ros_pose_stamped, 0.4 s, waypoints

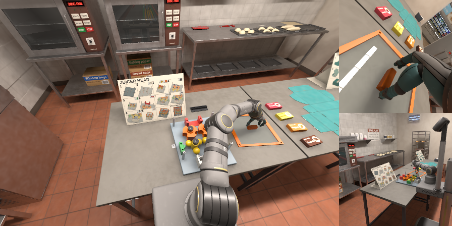R 420 -498 44, 0 1 -100, -14 -99 -1, 71, tips 13 -3 104, 17 80 107, 3 82 105. Base. Head -12 47. Camera 18 142 713, 67 -14 -73, -20 -98 0
pose: {position: {x: 0.4197, y: -0.4979, z: 0.0441}, orientation: {x: -0.998, y: 0.068, z: 0.003, w: 0.003}}
gripper: {position: 0.0714}
thumb: {thumb_x: 0.0127, thumb_y: -0.0031, thumb_z: 0.1044}
index: {index_x: 0.0172, index_y: 0.0802, index_z: 0.1068}
middle: {middle_x: 0.0035, middle_y: 0.0818, middle_z: 0.1050}
base: {forward: 0.0000, left: 0.0000, turn_left: 0.000}
head: {pan: -0.202, tilt: 0.819}

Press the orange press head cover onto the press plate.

pose: {position: {x: 0.4192, y: -0.4976, z: 0.0205}, orientation: {x: -0.998, y: 0.068, z: 0.002, w: 0.003}}
gripper: {position: 0.0584}
thumb: {thumb_x: 0.0128, thumb_y: 0.0061, thumb_z: 0.1044}
index: {index_x: 0.0172, index_y: 0.0824, index_z: 0.1050}
middle: {middle_x: 0.0035, middle_y: 0.0728, middle_z: 0.1050}
base: {forward: 0.0001, left: 0.0001, turn_left: 0.000}
